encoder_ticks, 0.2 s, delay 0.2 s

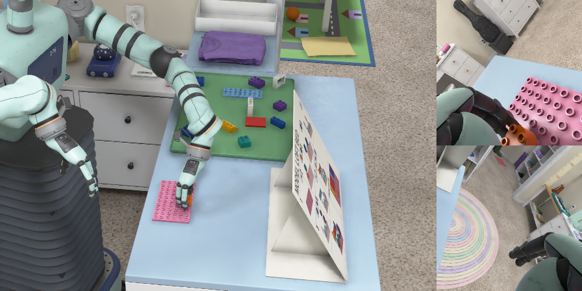R joints 111 117 -84 133 -126 90 -143, 413 -391 272, 0 0 -100, 93 -38 0, 81, tips 13 -10 103, 18 89 104, 3 90 105. L joints 84 16 -68 54 119 -66 -30, 551 -102 27, 0 -1 -100, 3 100 -1, 24, tips 13 -20 104, 18 -58 105, 3 -56 105. Torso joints 201. Base. Camera 1026 -1397 1204, -23 77 -59, 95 31 3
3315,3382,1089,3556,617,3077,424,81,13,-10,103,18,89,104,3,90,105,3000,2227,1276,2662,3400,1298,1705,24,13,-20,104,18,-58,105,3,-56,105,201,0,0,2048

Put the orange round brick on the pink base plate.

3314,3378,1087,3551,618,3074,424,81,13,-10,103,18,89,104,3,90,105,2987,2207,1280,2626,3396,1302,1677,9,15,-43,97,17,-42,100,4,-48,102,201,0,0,2048
